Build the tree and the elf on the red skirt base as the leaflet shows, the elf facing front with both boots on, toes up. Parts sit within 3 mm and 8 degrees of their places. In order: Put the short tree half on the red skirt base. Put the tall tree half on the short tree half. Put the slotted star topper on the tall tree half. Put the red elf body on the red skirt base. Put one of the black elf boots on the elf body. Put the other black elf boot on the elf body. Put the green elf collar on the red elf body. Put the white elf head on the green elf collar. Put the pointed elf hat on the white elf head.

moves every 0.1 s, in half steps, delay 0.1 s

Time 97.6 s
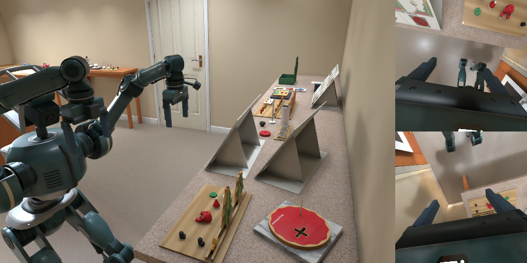C522 R420580429500600500546500589110e350552419 L476588495500600500453500412110e426562542

hold
R500498500 L500498500
R500490500e500490500 L500490500e500490500
R500480500e500478500 L500480500e500478500
R500470500e500468500 L500470500e501468502
R500462500e500462500 L500462500e500462500
R500454500e501458502 L500454500e499458498
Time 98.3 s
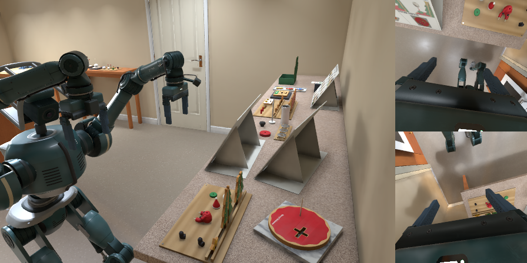C522 R420576429500600500546500589110e350548419 L476584495500600500453500412110e426558542

R500448500e504460502 L500448500e499458494
R500450500e504460502 L500450500e500458496
R500458500e500460500 L500458500e500460500
R500460500e500460500 L500460500e500460500
R500462500e499460498 L500462500e501460502
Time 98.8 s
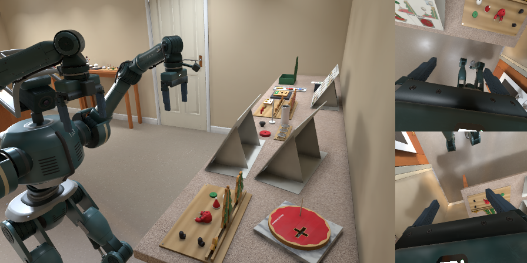C522 R420563429500600500546500589110e350536420 L476571495500600500453500412110e426547541

R500462500e500460500 L500460500e500460500
R500462500e500460500 L500462500e500460500
R500458500e500460500 L500460500e500460500
R500460500e500458500 L500460500e501460502
R500458500e500458500 L500458500e500458500
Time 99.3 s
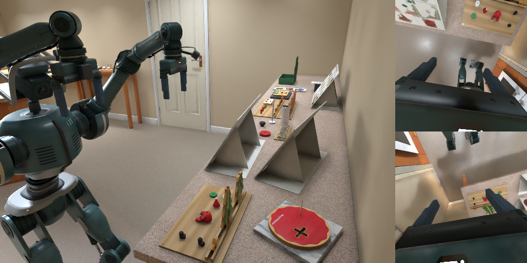C522 R420552429500600500546500589110e350525420 L476560495500600500453500412110e426536541

R500460500e500458500 L500462500e500458500
R500460500e500458500 L500460500e500458500
R500460500e500458500 L500458500e500460500
R500458500e500460500 L500458500e500460500
R500458500e500460500 L500458500e500460500
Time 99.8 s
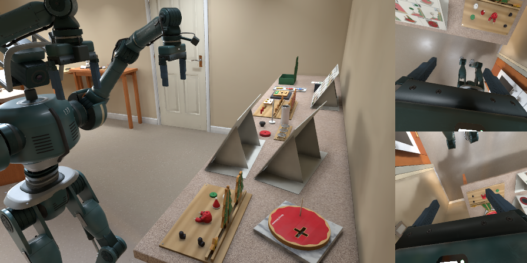C522 R420539429500600500546500589110e350512420 L476548495500600500453500412110e426522541

R500462500e500460500 L500462500e500460500
R500462500e500460500 L500460500e500460500
R500460500e500460500 L500460500e500460500
R500460500e500460500 L500460500e500460500
R500462500e499460498 L500462500e500460500
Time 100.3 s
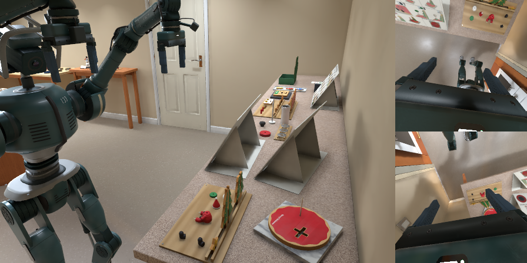C522 R420529429500600500546500589110e350503420 L476538495500600500453500412110e426514541

R500464500e499458498 L500464500e499460503
R500470500e496458498 L500470500e500460507
R500478500e496466498 L500478500e500468507
R500488500e499482498 L500488500e499484503
hold
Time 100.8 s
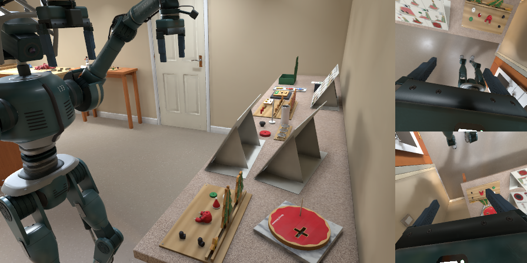C522 R420520429500600500546500589110e350492419 L476529495500600500453500412110e426503542

hold
hold
B501502500
B504505500
B508508501
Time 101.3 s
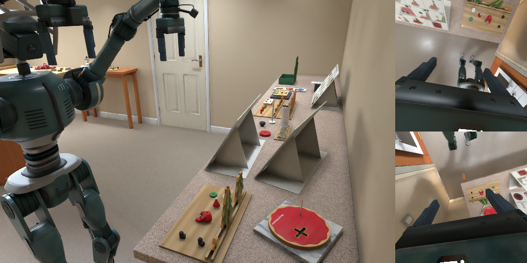C522 R420520429500600500546499589110e350492419 L477528495500600500453500412110e426503542

B511511501
B513514501
B516517501
B518520501
B521523501
